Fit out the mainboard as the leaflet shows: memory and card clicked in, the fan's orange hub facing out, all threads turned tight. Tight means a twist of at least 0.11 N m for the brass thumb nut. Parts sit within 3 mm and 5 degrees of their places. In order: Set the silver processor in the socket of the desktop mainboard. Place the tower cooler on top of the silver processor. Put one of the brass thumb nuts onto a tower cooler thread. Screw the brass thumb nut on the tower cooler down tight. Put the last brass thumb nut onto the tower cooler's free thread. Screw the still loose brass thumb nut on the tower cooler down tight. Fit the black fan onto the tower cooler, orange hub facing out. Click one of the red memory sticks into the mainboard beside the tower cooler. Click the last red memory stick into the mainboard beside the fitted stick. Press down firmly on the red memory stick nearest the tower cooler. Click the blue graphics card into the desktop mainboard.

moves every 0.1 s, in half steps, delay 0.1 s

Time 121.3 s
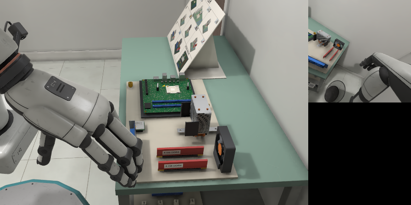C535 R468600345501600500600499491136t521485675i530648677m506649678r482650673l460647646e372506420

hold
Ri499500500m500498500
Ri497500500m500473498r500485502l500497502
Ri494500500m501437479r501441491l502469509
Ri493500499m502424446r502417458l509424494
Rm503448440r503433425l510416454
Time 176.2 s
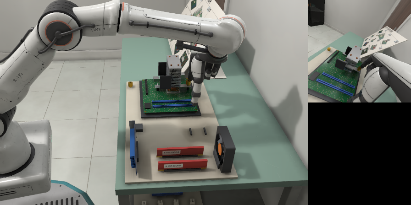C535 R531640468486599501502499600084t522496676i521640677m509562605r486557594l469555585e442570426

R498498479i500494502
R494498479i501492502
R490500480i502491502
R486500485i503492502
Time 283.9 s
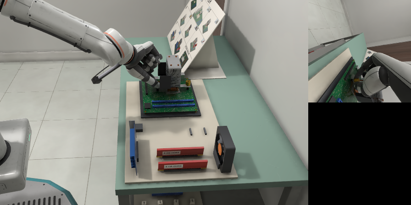C535 R499642482565576506496496600000t521548677i531577677m509562590r486559581l469559573e372545426

R505498507498542487500
R504498503497524491500
Rt508534487l500500499
R506498499t509535486
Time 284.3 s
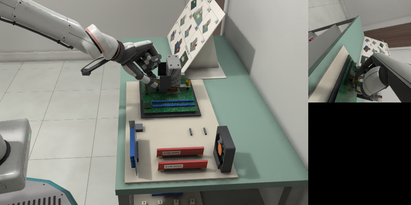C535 R499642483568573489520496598000t522549676i532576677m509564589r485560579l469559573e367545426

hold
Rt507527490i496477489
R504498499t502509498i498494498
R505498497t499500500i501500500
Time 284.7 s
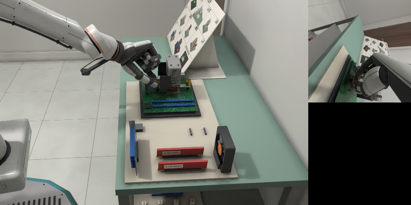C535 R499643483568573489520496598001t523548677i527577677m509564589r485561579l468559572e367545426

R505496497t500499500i504501500
Rt499499500i501501500
R500498498t499498500i501502500
Rt499496499i499507500m500499505r500498503l501498503
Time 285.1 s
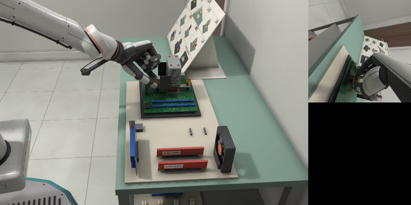C535 R499642483568572489520496598005t523546677i531579677m509564589r485561579l468559572e367545426

R501498496500496500500i495510501m500498510r500498505l502496504
R501498496500492502500t499500500i493507501m500498510r501496506l501498507
R501496494501474504500t499499501i495505501m500500508r500499508l501499504
R501496492503456509500t499500500i496502500m500500506l501500503
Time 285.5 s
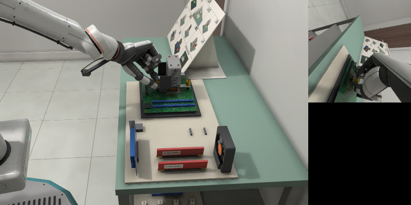C535 R499642483568572492515496599011t522543677i525588678m509562599r486557585l469556578e368545426

R502500488500446512500i498501500m500500503r500500503l501500502
R504500489500448514500t500505500i498497500m500500503r500500505l501499506
R502500490500460512500i499495500
R501500492499474508500t500505500i500494500
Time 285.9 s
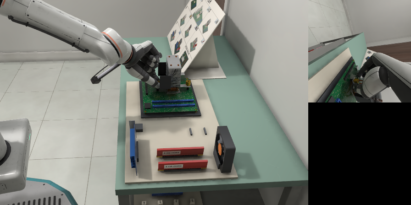C535 R499642482561577517478496598009t521545677i522588678m509562604r486557592l470555583e380547426

R500500498499488504500t500501500i500494500
Ri500494500
Ri500494500
Rt501507498i501494498r500500499l500501499
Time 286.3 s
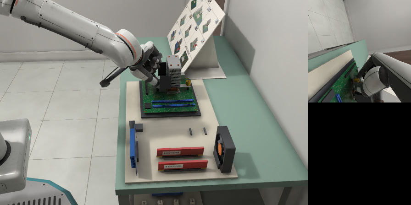C535 R499642482558579521470496595005t521546677i522582679m509562605r486557594l470555585e383548426

Rt502520494i503483493m500500497r500500496l500501497
Rt503531489i505473488m500499495l501500496
Rt504533487i506470486r500500496l501501496
Ri506470487m500500495r500500496l501501496
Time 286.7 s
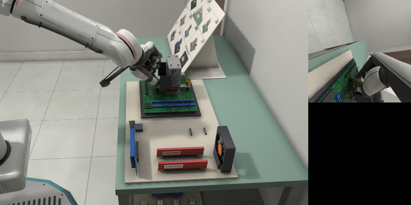C535 R499642482558579521471496595001t521548676i523580678m509562601r486557590l470556581e383548426

Rm500500495r500500496l501501496
Rm500500496r500501496l501501497
R498498500500504498500m500500496r500501496l500501497
R498498502501518496500m500500496r500501496l500501497
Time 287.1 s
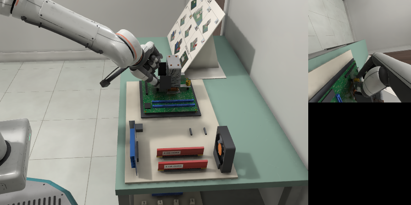C535 R499642482558579521471496596001t521549676i523580678m509562596r486558585l470557577e383548426

R497498506501532494500
R499498508500544490500t505532488m500501496r499501497l500501498
R499498508500550488500
R499498508500548488500
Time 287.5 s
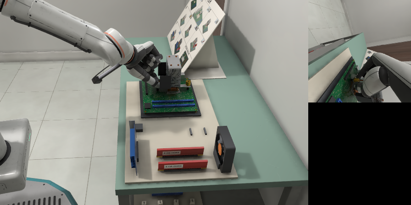C535 R500642483565576506496496600002t520548676i523579678m509563591r486559581l469559573e372546426

R497498506500542490500m500501498r500502498l500501499
R493498503499526494500
hold
hold
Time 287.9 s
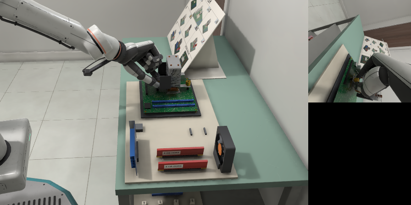C535 R500642483568572489520496598002t519548676i523579678m509564589r486560579l469560572e368545426

hold
R494498499t504517495i503485494
R492498501t499500500i500499500
Rt500499500i500501500
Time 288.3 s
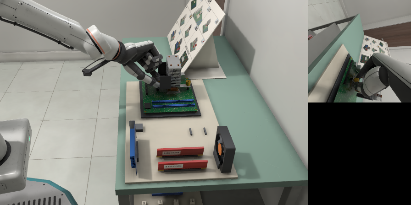C535 R500642483569572489520495598003t519548676i523580678m509564589r486560579l469560572e368545426

R492498501t500499500i500501500
R494498499t501499499i500501499
R496498499500498500500t501498499i500501499
R498498498500496500500t502495500i499507500m500498506r500500504l501497503
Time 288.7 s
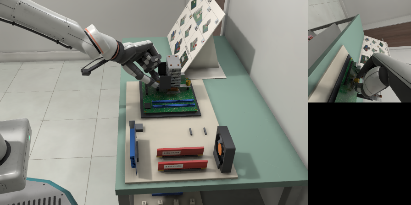C535 R499642483568572489520496598007t519545676i523582678m509564589r486560579l469560572e367545426

R501498496500492502500i499509500m500499506r500498505l500498504
R503498494501474506500t501499500i499506500m499499511r500498510l501497508
R503498492501456508500t501502500m499500506l500499505
R502498488500448512500m499501505
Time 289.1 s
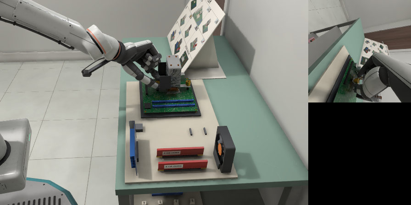C535 R499642483568574499506496600013t521542676i522590678m509562598r486558588l469556579e371545426

R502498488500448512500i500499500m500500503r500500503l501500502
R502500488500460510500m500500503r500500503l501500502
R501502492501474508500m500500503l501500502
R500500498499486506500m500500503r500499502l500500502
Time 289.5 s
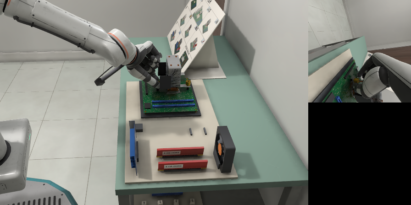C535 R499642482560578519474496596012t521543676i522590678m509562602r486558592l470556582e382547426

Rl500500502
Rm499500502
Rt499499501l501499501
hold
hold
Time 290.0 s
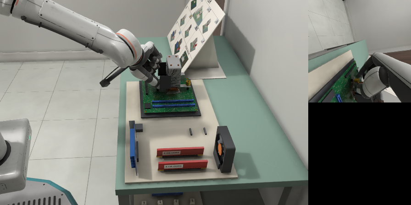C535 R499642482558579521470496595011t522544677i522590678m508562605r486557594l470555584e383548426

Rt499499500
Ri501500500
Rt500504500i501498500m499500500
R500498498500500498500t500506500i501496500
hold
R498498498t500501499i501496500
R498498498500502500500i501496500
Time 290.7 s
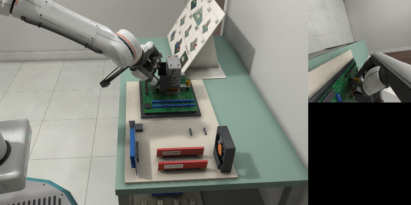C535 R499642482558578521470496595005t522548677i524587678m507562605r486557594l470555584e383548426

Ri500496500
Rt500499500i500496500
Rt500505499i500495498r500500499
Rt501517495i502484494m500500496r500501496l500501497
